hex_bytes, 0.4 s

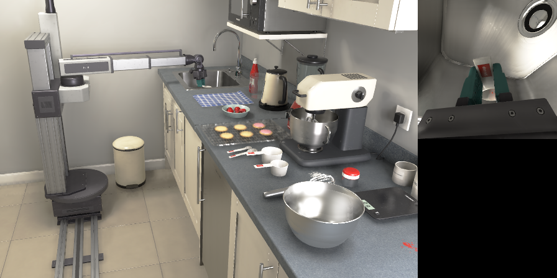R -40 767 2818, 13 99 -10, 63 0 77, 21. Base. Camera 1658, 1 39 92, 100 -2 0

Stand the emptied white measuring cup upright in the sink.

8547FF9F8800800800FFF800800800
